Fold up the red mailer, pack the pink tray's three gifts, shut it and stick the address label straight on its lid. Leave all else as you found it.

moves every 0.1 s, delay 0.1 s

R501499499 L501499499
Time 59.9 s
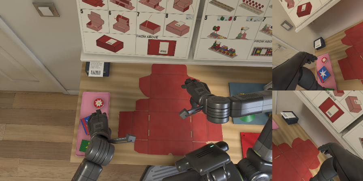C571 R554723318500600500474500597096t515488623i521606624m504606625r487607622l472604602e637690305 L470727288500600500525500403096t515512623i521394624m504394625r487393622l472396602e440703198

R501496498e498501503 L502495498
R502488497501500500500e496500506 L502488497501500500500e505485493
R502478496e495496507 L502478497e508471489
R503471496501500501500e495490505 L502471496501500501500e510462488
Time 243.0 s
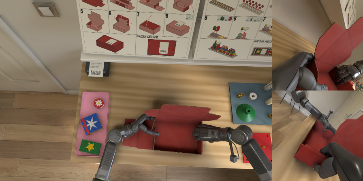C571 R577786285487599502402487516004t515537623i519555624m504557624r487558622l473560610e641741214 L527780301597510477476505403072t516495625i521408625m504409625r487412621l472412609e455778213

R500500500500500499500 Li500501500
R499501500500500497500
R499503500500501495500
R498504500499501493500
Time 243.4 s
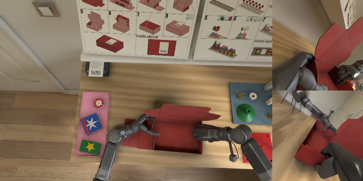C571 R577786286490600502402490515003t514537623i517555623m504556624r487558621l472560609e640741215 L527780301597510477476505403072t516496625i520408625m504409625r487412621l472412609e455778213

R498507499498501491500
R498511499498501490500
R498514499498501488500i503483492r501495498
R499516499498501489500
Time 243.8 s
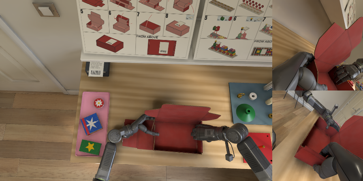C571 R577787286501600501401500516003t514537623i517554623m504556623r488557621l473558609e638739217 L527780301597510477476505403072t516495625i520408625m504409625r487412621l472412609e455778213

R500516499t506538479i503485493r500496499
hold
hold
R501515498498500499500
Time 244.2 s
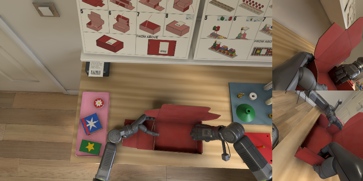C571 R577787286508600500402508516003t515536623i521553623m505555623r487557621l473557609e636737219 L527780301597510477476505403072t516495625i520408625m504409625r487412621l472412609e456778213

R501515498
hold
hold
L501497500495500500500t500501500i500501500
L501495500488500501500i500499500r500499500
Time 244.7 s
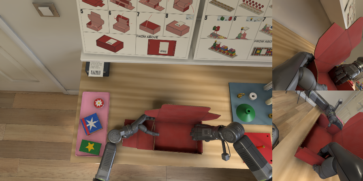C571 R577787286508600500402508516003t515536623i521553623m505555623r487557621l473557609e636737219 L527780301597510477476505403072t516495625i520408625m504409625r487412621l472412609e456778213

L500493501483500501500m500499500r500499500l500499500
L499492501482500501500t501502500i500498500m500498500r500499500l501500500
L499491500483500501500t500503500i500497500m500497500r500499500l501500500
L497491500485500501500t499501499i501503500m500502500r500501500l501500500
